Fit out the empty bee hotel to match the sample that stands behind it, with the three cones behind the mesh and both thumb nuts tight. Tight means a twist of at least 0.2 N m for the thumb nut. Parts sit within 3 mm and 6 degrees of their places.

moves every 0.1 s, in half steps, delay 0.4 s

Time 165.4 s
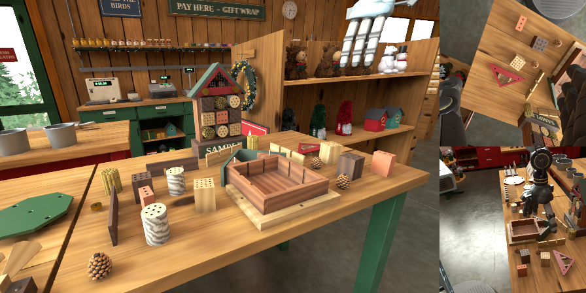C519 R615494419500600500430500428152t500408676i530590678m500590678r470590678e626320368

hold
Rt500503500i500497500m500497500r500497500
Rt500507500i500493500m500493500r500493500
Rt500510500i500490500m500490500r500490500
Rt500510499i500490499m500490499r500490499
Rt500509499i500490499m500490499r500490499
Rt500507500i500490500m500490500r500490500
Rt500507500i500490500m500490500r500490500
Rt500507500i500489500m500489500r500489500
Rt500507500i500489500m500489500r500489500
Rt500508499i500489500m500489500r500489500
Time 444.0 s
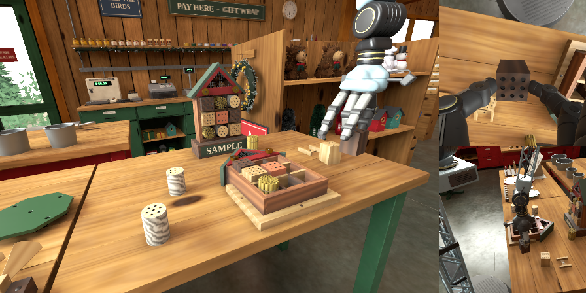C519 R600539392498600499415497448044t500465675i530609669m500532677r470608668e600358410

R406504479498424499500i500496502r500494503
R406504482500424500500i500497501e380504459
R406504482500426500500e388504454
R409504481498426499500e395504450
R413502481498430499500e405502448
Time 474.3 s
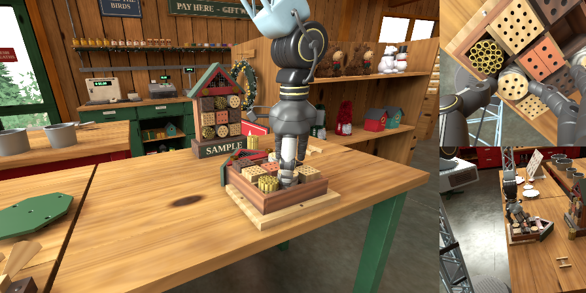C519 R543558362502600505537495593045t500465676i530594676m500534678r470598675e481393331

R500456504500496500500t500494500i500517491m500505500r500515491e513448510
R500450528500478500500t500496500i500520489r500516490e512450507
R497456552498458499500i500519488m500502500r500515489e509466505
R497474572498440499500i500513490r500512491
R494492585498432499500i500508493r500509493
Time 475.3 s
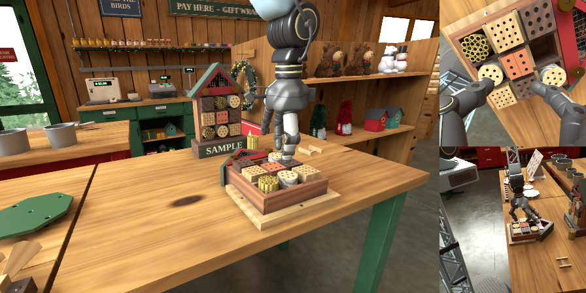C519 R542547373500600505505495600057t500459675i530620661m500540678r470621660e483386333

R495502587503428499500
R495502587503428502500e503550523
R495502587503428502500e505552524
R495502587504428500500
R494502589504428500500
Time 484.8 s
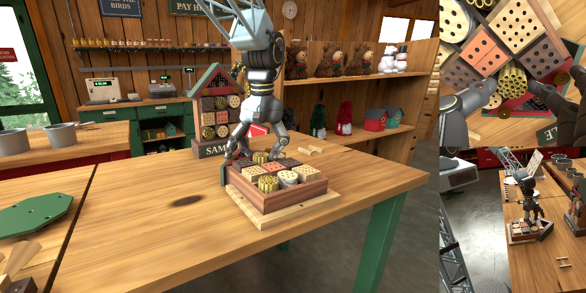C519 R531556390502599511407498537045t500464676i530594676m500532678r470595676e476425301

R501430491497500501500t500494500i500522488r500517490
R500412481495500501500t500497500i500520488m500504500r500516490
R498398464492500502500t500501500i500514490r500514490
R498394448490500501500t500501500i500509493r500512491e502404462
R499400443490500501500i500506495e507412457
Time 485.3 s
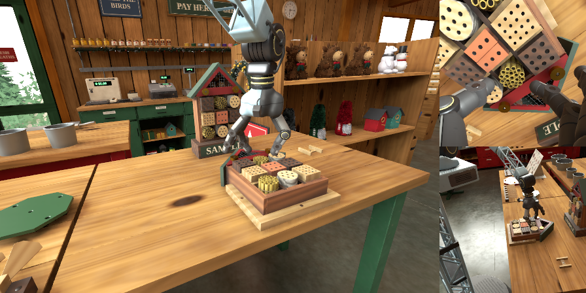C519 R531550390502599511407498537058t500458676i530603672m500539678r470604671e476422301

R498412448488500500500e508418463
R497434461490502501500r500501499e509432477
R499454474493500500500e508452486
R501478487496500500500e504478493
R500492496r500502498
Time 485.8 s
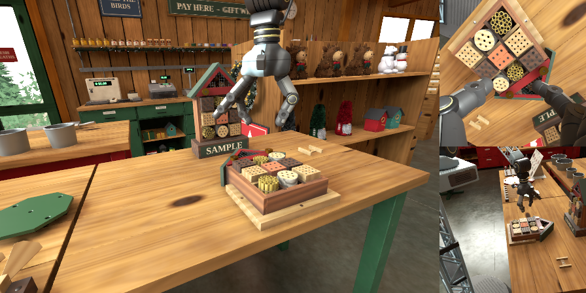C519 R531525379500600504407498537060t500457676i530624658m500541678r470624658e476399294

hold
hold
hold
hold
hold
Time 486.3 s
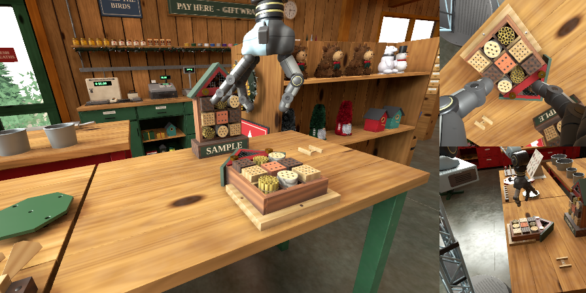C519 R530517375500600500407500537060t500457676i530624657m500541678r470623659e477389290

hold
hold
hold
hold
hold
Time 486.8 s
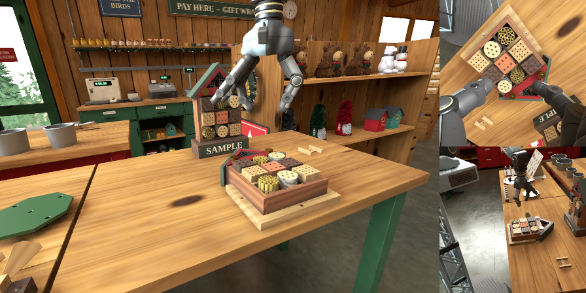C519 R530517375500600500407500537060t500457676i530624657m500541678r470623659e477389290

hold
hold
hold
hold
hold
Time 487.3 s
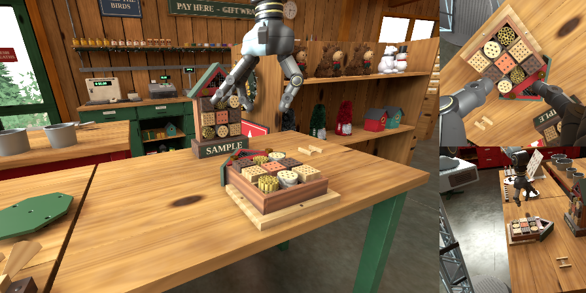C519 R530517375500600500407500537060t500457676i530624657m500541678r470623659e477389290

done
